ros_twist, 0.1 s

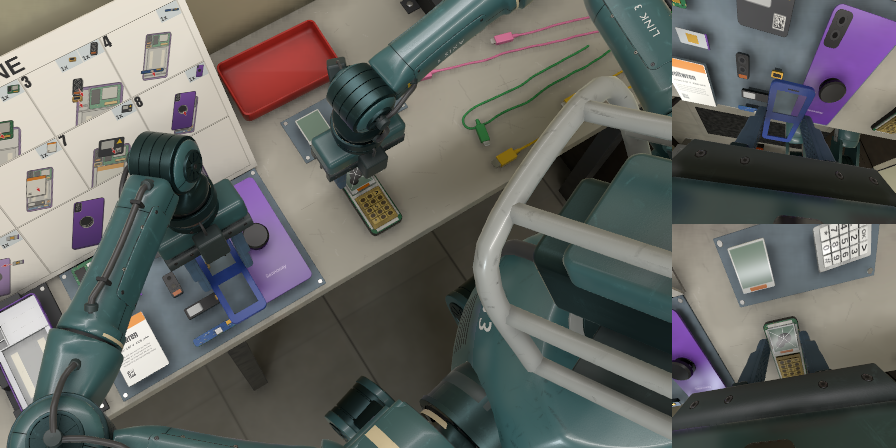R 391 -36 32, 1 0 -100, -20 -98 0, 42. L 395 190 69, -34 6 -94, -19 -98 1, 49. Base. Camera 92 280 1059, 24 -22 -94, -68 -73 0

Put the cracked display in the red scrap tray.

right_twist: {linear: {x: 0.000, y: 0.003, z: -0.031}, angular: {x: 0.00, y: 0.00, z: 0.00}}
right_gripper: {position: 0.042}
left_twist: {linear: {x: 0.000, y: 0.000, z: 0.000}, angular: {x: 0.00, y: 0.00, z: 0.00}}
left_gripper: {position: 0.040}
cmd_vel: {linear: {x: 0.000, y: 0.000}, angular: {z: 0.00}}
